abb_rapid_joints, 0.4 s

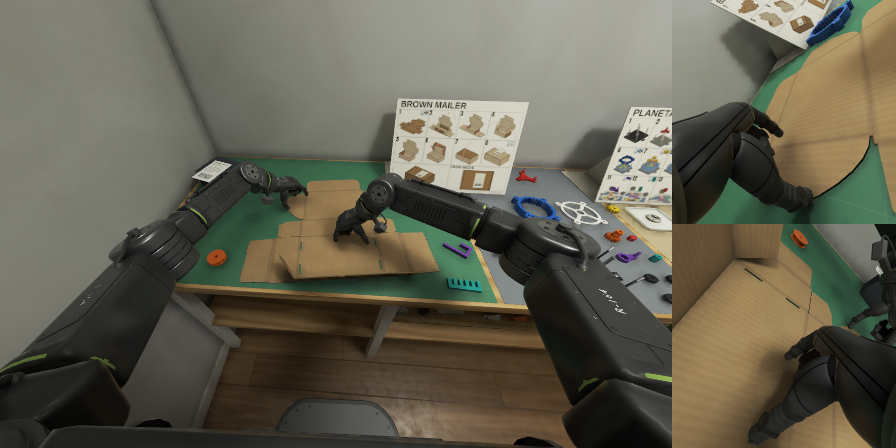R joints 73 26 -85 81 90 -59 -30, 538 -23 20, -2 -13 -99, 16 98 -13, 57, tips 13 -10 103, 13 82 105, 5 37 63, -8 34 56, -17 33 50. L joints 66 24 -64 42 102 -46 -51, 705 158 20, 15 -17 -97, -64 73 -23, 45, tips 13 -1 104, 12 -80 105, 5 -37 62, -9 -33 56, -18 -33 51. Torso joints 657. Base. Head 2 47. Camera 129 3 527, 68 2 -73, 4 -100 0
T_ROB_R: MoveAbsJ [73.2,25.8,-84.5,80.7,89.5,-59.4,-30.4], vmax, fine, tool0;
T_ROB_R: g_MoveTo 57.1;
T_ROB_R: Set_thumb [12.8,-10.2,103.3];
T_ROB_R: Set_index [12.6,82.2,105.5];
T_ROB_R: Set_middle [4.8,36.7,62.7];
T_ROB_R: Set_ring [-8.1,34.1,55.8];
T_ROB_R: Set_little [-17.5,32.6,50.3];
T_ROB_L: MoveAbsJ [66.4,24.4,-64.3,42.4,101.5,-46.1,-51.3], vmax, fine, tool0;
T_ROB_L: g_MoveTo 44.9;
T_ROB_L: Set_thumb [12.6,-1.0,103.6];
T_ROB_L: Set_index [12.1,-80.4,105.1];
T_ROB_L: Set_middle [5.4,-36.6,62.4];
T_ROB_L: Set_ring [-8.7,-33.4,55.7];
T_ROB_L: Set_little [-17.9,-33.2,50.6];
Set_torso [657.1];
Set_base [0.0,0.0,0.0];
Set_head [2.1,47.1];

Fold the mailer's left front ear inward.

T_ROB_R: MoveAbsJ [68.1,28.1,-82.1,80.5,91.7,-54.0,-36.7], vmax, fine, tool0;
T_ROB_R: g_MoveTo 54.4;
T_ROB_R: Set_thumb [12.4,-10.1,103.5];
T_ROB_R: Set_index [15.5,76.3,106.9];
T_ROB_R: Set_ring [-8.4,33.8,56.0];
T_ROB_R: Set_little [-18.1,32.8,49.6];
T_ROB_L: MoveAbsJ [67.2,25.7,-63.9,44.8,101.1,-46.5,-49.8], vmax, fine, tool0;
T_ROB_L: g_MoveTo 41.7;
T_ROB_L: Set_thumb [8.1,-3.9,103.5];
T_ROB_L: Set_middle [5.5,-36.0,63.0];
T_ROB_L: Set_ring [-8.8,-33.6,55.7];
T_ROB_L: Set_little [-17.4,-33.5,50.2];
Set_base [0.0,-0.1,0.0];
